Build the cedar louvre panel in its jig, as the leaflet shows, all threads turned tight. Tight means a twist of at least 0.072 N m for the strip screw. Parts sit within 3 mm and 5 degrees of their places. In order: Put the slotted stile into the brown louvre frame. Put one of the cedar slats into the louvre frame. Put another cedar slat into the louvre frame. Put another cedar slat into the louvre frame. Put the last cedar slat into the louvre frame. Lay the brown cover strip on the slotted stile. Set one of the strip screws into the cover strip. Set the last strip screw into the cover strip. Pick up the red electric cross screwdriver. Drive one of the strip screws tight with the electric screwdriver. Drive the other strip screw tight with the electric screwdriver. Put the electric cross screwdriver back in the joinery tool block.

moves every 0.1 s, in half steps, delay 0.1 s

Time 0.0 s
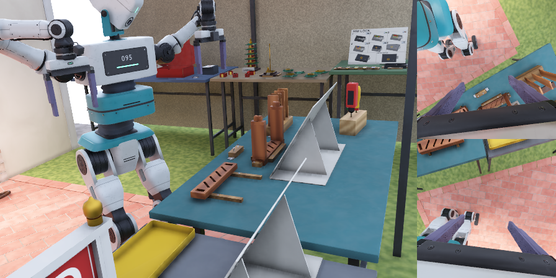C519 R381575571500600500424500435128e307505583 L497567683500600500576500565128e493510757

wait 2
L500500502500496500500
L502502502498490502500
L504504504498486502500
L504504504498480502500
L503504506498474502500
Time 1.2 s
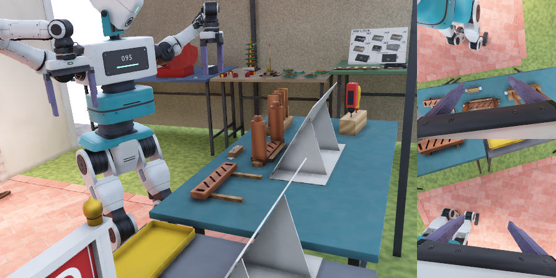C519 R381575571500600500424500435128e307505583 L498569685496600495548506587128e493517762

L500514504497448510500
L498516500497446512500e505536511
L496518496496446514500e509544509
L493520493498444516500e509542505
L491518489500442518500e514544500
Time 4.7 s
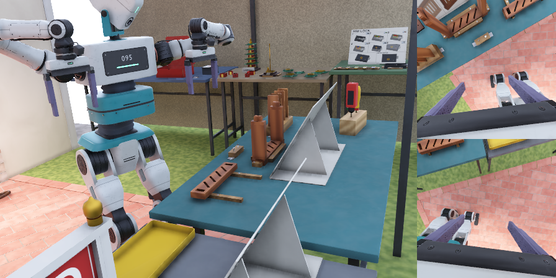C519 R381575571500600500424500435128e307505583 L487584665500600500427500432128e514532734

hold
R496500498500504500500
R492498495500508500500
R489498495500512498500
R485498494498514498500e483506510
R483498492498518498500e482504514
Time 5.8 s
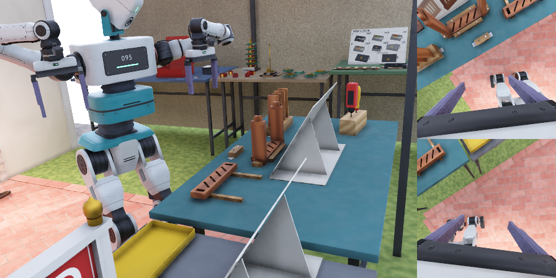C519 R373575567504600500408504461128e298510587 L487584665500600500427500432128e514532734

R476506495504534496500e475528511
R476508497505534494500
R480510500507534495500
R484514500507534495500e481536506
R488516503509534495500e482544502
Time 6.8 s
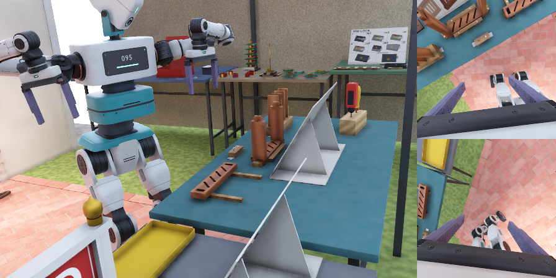C519 R366582568516598508404514524128e287532590 L487584665500600500427500432128e514532734

R513514510510524501500e508536479
R515512508508522503500e513534475
R517510508506520503500e517526474
R519510508506518505500e519520476
R517506506503518506500e521514474
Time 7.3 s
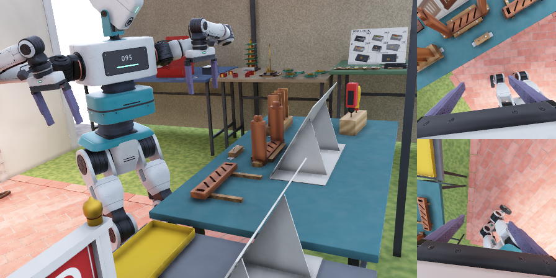C519 R370585570517598512412510546128e290541584 L487584665500600500427500432128e514532734

R516506504503518506500
R516502504501516506500
R512500501499514508500e525508477
R510500499497514510500e520494480 Le498496500
R508500499495514509500e520486482 Le498498500
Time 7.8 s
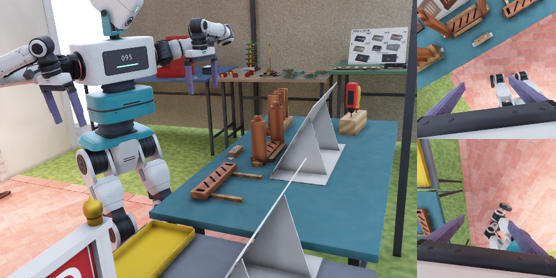C519 R374586571511599511420503560128e296545577 L487584665500600500427500432128e514532734

R508496499493514509500e520488484
R506496499495512509500e520490486
R504496496495510508500
R501496494495510506500e513490493
R500496496495510506500
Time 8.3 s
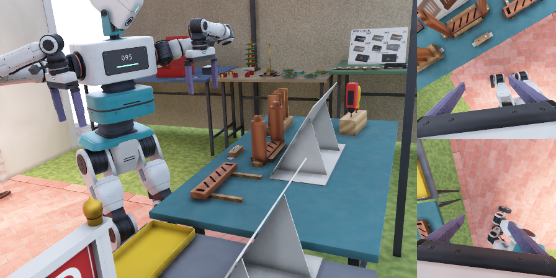C519 R376585570504600504427500569128e301542572 L487584665500600500427500432128e514532734

R500496496493508505500
R500496496496506504500e508490497
R500496498498504504500
R500498498498502502500
hold
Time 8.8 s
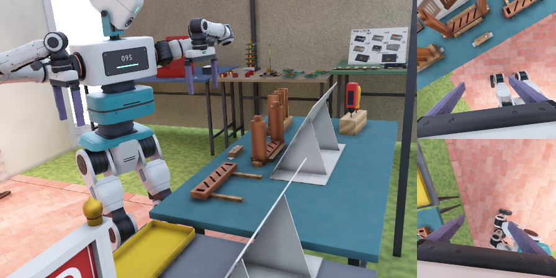C519 R376584569500600500432500573128e304539571 L487584665500600500427500432128e514532734

hold
hold
B500500502
B502500508
B504500516
B506500524
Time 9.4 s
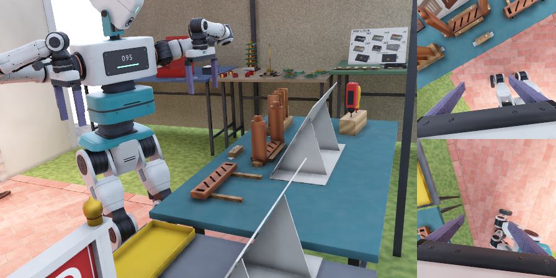C519 R378584569500600500431500572128e305539570 L487584667500600500428500431128e514532735

B508500532
L500500502 B510500540
R502500500 B511501547
B513501553
B515501559
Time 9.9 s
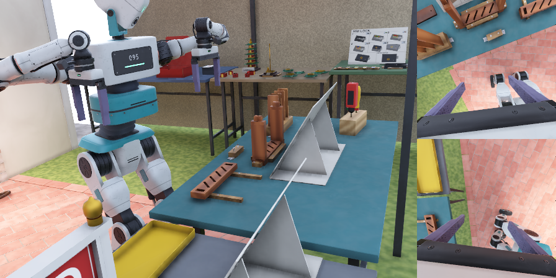C519 R396584565500600500422500562128e324539556 L491584677500600500437500422128e509532748

B516501565
L502500500 B517501570
R502498500 B517501574
L500500502 B518501576
B519501578
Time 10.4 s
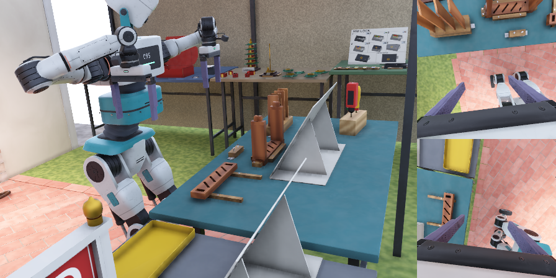C519 R437584566500600500407500538128e366539539 L496584700500600500462500407128e494532771

B520502580
B520502580
R500500502 B519501580
B518501579
B518501576
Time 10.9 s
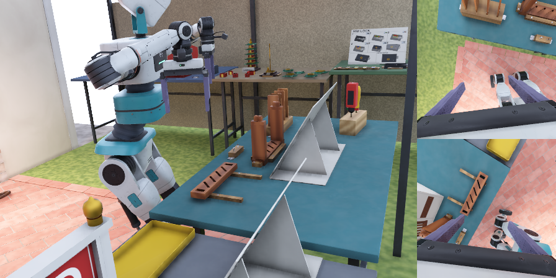C519 R478584580500600500400500507128e419539532 L494584726500600500492500400128e470532793

B518501573
B517501570
B516501565
L500500500 B515501559
B513501554
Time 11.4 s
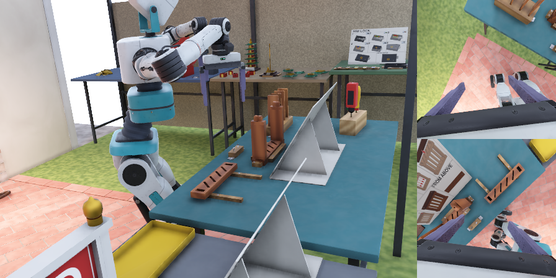C519 R509584602500600500402500480128e467539540 L485584747500600500519500402128e443532805

B511501547
R498500498 B510500540
L500500498 B508500533
B506500525
B504500516
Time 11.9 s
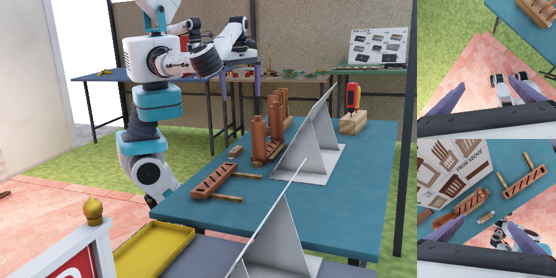C519 R524584617500600500406500466128e494539552 L478584757500600500534500406128e426532809

B502500508
R498500498 B501500499
B503500489
B507500478
R502500500500502500500 L504500498 B511500468
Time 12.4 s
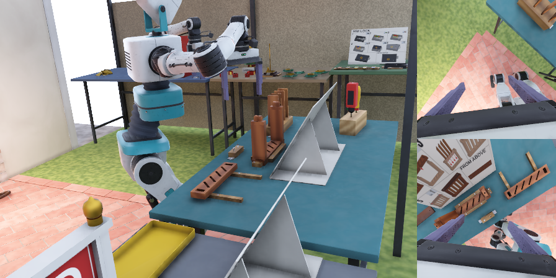C519 R526584619500600500407500464128e497539553 L478584758500600500536500407128e425532809

B514500458
R500500498 B517499449
B520499441
B522499435
B523498430
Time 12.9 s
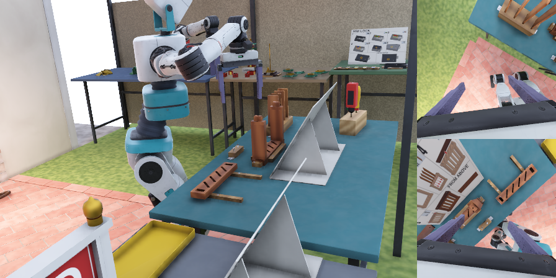C519 R522584602500600500401500484128e484539545 L504584748500600500516500401128e458532809

B524498427
L500500498500502500500 B525498424
B526498423
B525498424
B524499427
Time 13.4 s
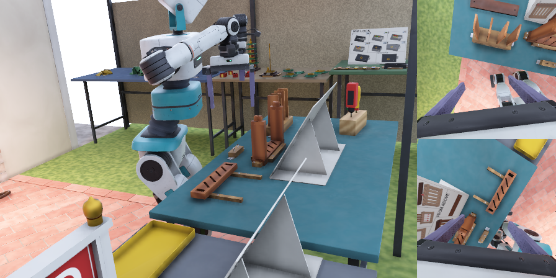C519 R512584580500600500401500513128e458539536 L536584725500600500486500401128e509532797

R498500500 B523499430
B521499435
B519499442
B517499450
R500500500 B514499459
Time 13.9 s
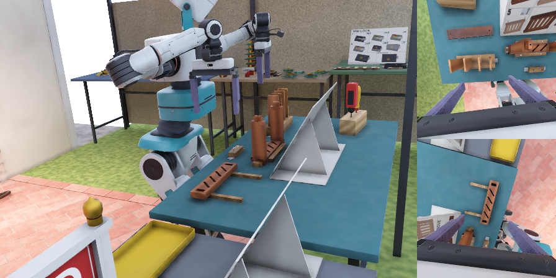C519 R498584564500600500407500538128e434539535 L558584698500600500462500407128e551532774

L500500502 B510500469
B507500479
B504500489
R502500500 L500500502500498500500
hold
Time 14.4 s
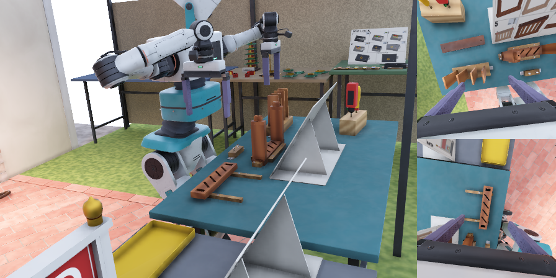C519 R492584559500600500411500546128e424539536 L564584687500600500454500411128e566532761

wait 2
R500500500500500500460 L500500500500500500460
R500500500500500500460 L500500500500500500460
R500500500500500500460 L500500500500500500460
hold
R500500500500500500460 L500500500500500500460
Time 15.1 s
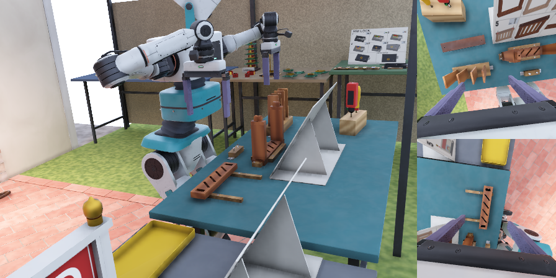C519 R492584559500600500411500546113e425539536 L563584688500600500455500411127e565532761

R500500500500500500478 L500500500500500500460
L500500500500500500460
L500500500500500500460
L500500500500500500467
hold
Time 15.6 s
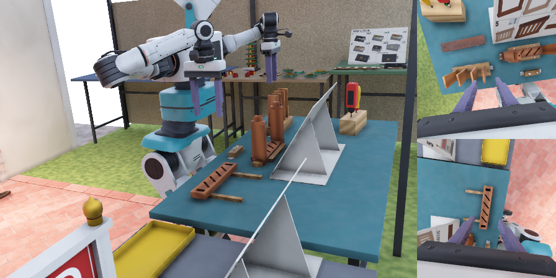C519 R492584559500600500411500546069e425539536 L563584688500600500455500411046e565532761

hold
hold
hold
R500512500
R502530500
R502554500
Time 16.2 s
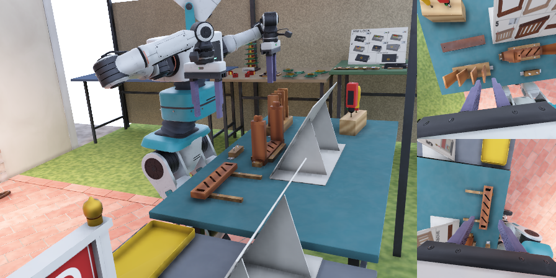C519 R492586559500600500411500546069e424540536 L563584688500600500455500411032e565532761

R502576502
R502590502 L500512502
R504594500500498500500 L502528504
R504594500 L502540504
R504594502 L502546504500498500500
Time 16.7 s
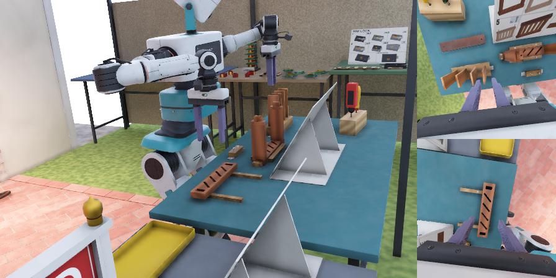C519 R493609559499600500411499545069e422544536 L564588688500600500455500411032e565533762

R504592502 L502546504
R504586500 L502540502
R504570500 L502534500
R502550502 L500532500
R500528500 L500522500
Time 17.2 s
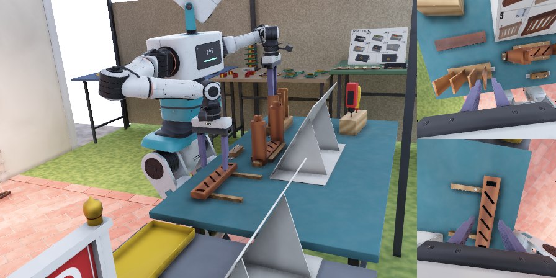C519 R494631560499600500411499545069e425549535 L564599689500600500456500410032e565538764

R500510500 L500508500
hold
R500500500
hold
L500500500
hold
R500506500500498500500
R500518500e504496496
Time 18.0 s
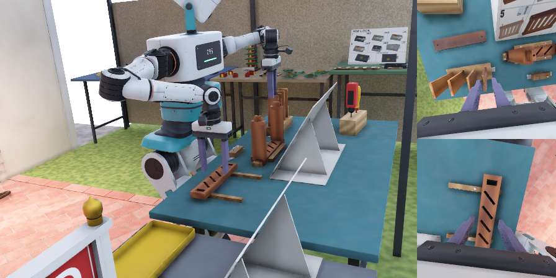C519 R494635560500600500411500545069e426549535 L564602689500600500456500410032e565539764

R500526500
R502526500
R500526500
R500524498
R498516500
